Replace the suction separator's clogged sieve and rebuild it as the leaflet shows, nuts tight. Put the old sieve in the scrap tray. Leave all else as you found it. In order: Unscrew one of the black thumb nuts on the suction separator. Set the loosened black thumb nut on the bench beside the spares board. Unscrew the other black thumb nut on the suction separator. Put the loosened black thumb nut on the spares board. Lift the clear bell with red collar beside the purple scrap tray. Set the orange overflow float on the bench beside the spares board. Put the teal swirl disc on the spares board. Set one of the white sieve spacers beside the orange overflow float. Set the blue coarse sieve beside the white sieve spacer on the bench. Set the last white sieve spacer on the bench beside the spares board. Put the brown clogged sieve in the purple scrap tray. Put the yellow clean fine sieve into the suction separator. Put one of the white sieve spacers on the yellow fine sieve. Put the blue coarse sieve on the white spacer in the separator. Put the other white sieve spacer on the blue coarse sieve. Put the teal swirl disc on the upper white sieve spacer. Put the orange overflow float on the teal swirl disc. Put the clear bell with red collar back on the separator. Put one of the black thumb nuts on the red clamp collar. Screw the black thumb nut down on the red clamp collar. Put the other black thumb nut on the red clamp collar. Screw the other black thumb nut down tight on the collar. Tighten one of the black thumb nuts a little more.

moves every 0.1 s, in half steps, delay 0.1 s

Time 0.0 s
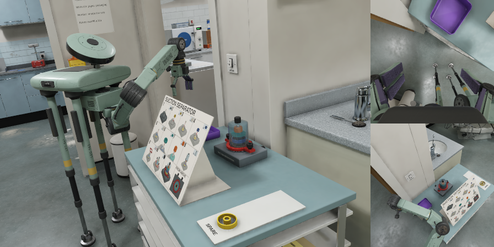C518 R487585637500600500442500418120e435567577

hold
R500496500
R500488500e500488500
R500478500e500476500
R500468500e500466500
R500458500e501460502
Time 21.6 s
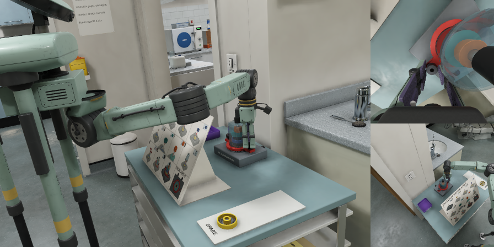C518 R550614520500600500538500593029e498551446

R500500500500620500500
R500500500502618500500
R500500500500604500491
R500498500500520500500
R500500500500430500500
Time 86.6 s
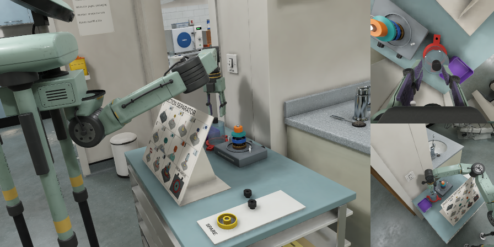C518 R525592567500600500407500537046e500536478

R545494414500420500500
R551506409500416500500
R548514412498424502500
R545518418498434500500
R532520437498458500500
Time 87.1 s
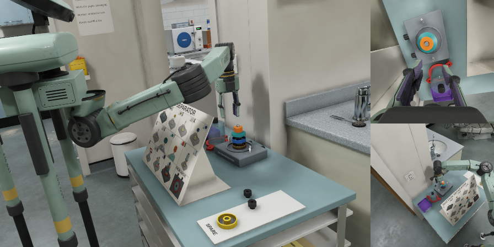C518 R537592545500600501404500473046e500541463

R521516460500480500500
R510508482
hold
R500500500498500500500
hold
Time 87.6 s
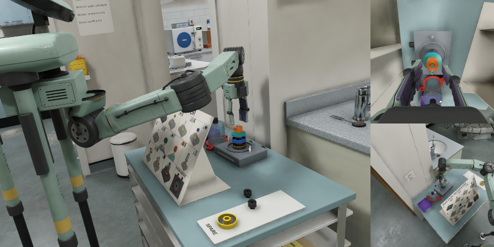C518 R542595535500600501411500454046e499545456

hold
hold
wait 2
R500518500
R500534500
R500540500
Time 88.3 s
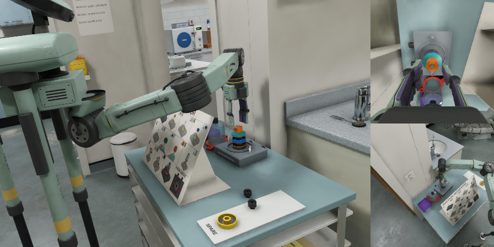C518 R542597535500600500411500454046e500545456

R500534502
R500520500
hold
R498500500
R498500500500500500478
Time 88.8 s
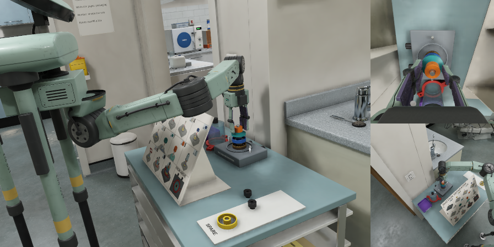C518 R542603535500600500411500454046e500548456

R500500500
hold
hold
hold
hold
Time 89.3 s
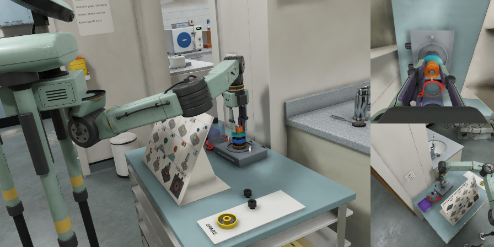C518 R542603535500600500411500454032e500548456

hold
hold
R500500500500500500490
hold
hold
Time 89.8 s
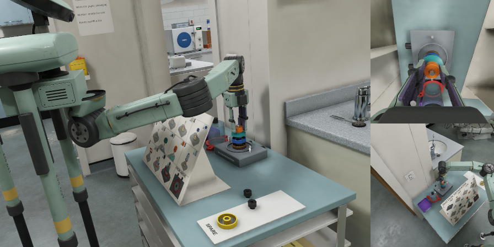C518 R542603535500600500411500454031e500548456

hold
hold
R500480500
R500456500
R500434498
R504426493
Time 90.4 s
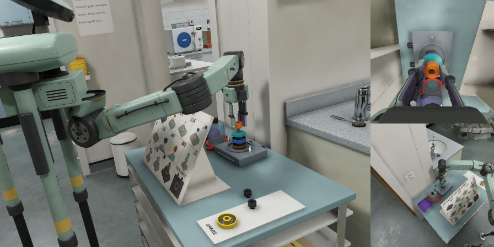C518 R542597535500600500411500454031e500546456

R511436478
R519456461
R532482437
R540504419
R542520411
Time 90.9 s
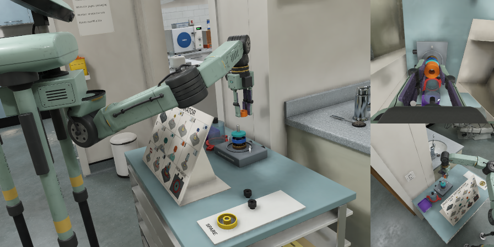C518 R547585525500600500411500454031e497540453

R542530409
R542536413
R541540415
R542544413
R541544415
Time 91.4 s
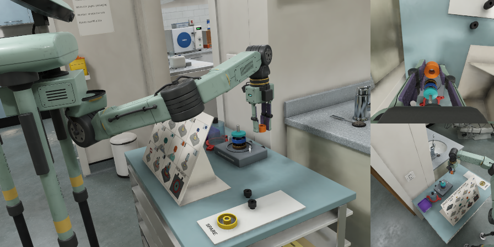C518 R558594501500600500411500453031e494546441

R541546417
R539548416
R538548420
R539550416
R538552418
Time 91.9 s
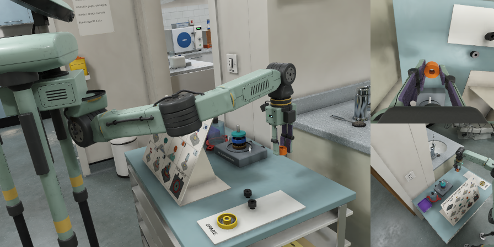C518 R569607478499600500411500454031e491554434

R538554420
R537556426
R534560430
R526558448
R515556467
